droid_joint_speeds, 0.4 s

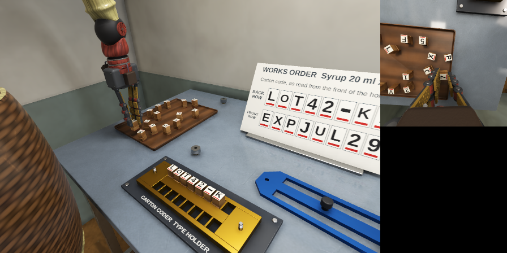R joints 4 23 47 95 0 16 102, 498 -35 66, -1 0 -100, -96 29 1, 19. Torso joints 413. Base. Camera -24 -451 370, 81 33 -49, 32 -94 -9

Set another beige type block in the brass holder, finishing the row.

[0.23, -0.27, -0.01, 0.23, 0.00, 0.04, -0.19, 0.91, 0.000, 0.000, 0.000, 0.000]
